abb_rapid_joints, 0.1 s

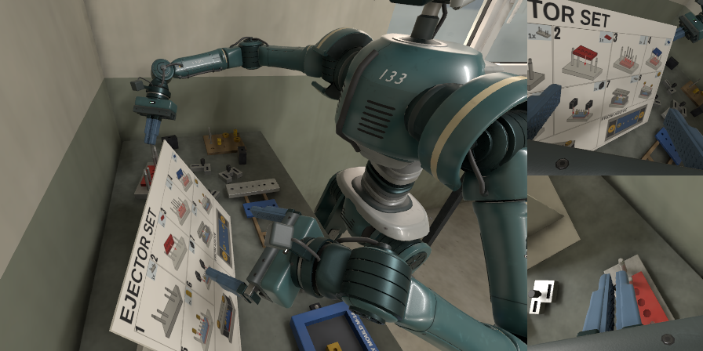R joints 80 57 -88 72 -60 59 -60, 582 -302 1022, 27 56 -78, 90 -44 0, 5. L joints 1 42 6 128 -97 63 -12, 429 189 1093, 52 -75 -40, -71 -64 28, 110. Torso joints 482. Base. Camera 498 461 1424, -28 -76 -58, -95 30 7
T_ROB_R: MoveAbsJ [80.1,57.0,-88.0,72.1,-60.0,59.3,-60.1], vmax, fine, tool0;
T_ROB_R: g_MoveTo 4.7;
T_ROB_L: MoveAbsJ [1.4,42.0,6.2,127.7,-96.7,63.1,-11.8], vmax, fine, tool0;
T_ROB_L: g_MoveTo 110.0;
Set_torso [482.0];
Set_base [0.0,0.0,0.0];

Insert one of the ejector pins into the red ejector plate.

T_ROB_R: MoveAbsJ [78.9,56.6,-88.0,71.7,-60.0,58.4,-60.9], vmax, fine, tool0;
T_ROB_R: g_MoveTo 0.0;
